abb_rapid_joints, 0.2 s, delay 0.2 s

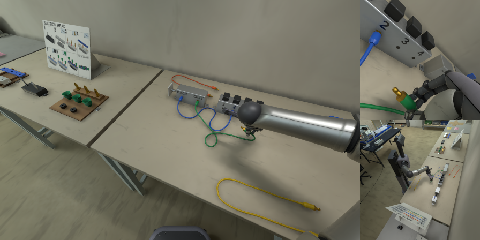R joints 131 59 42 117 -115 -85 109, 478 -291 913, -2 -7 -100, 57 -82 5, 10, tips 11 24 105, 20 47 106, 6 46 105, -8 36 47. Torso joints 714. Base. Head 0 49. Camera 129 -2 1384, 66 0 -75, 0 -100 0
MoveAbsJ [130.7,58.9,41.6,116.7,-115.2,-85.5,109.0], vmax, fine, tool0;
g_MoveTo 9.6;
Set_thumb [11.2,24.2,104.5];
Set_index [20.3,47.2,106.2];
Set_middle [5.5,45.5,105.0];
Set_ring [-8.2,35.6,47.4];
Set_torso [713.7];
Set_base [0.0,0.0,0.0];
Set_head [0.1,48.7];

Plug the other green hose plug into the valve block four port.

MoveAbsJ [122.9,48.5,45.3,99.3,-102.7,-94.5,124.5], vmax, fine, tool0;
g_MoveTo 0.0;
Set_thumb [13.0,34.1,102.0];
Set_index [18.4,41.0,103.9];
Set_middle [5.1,41.5,103.1];
Set_ring [-8.2,35.6,47.3];
Set_base [0.1,0.1,0.0];
Set_head [0.2,48.7];
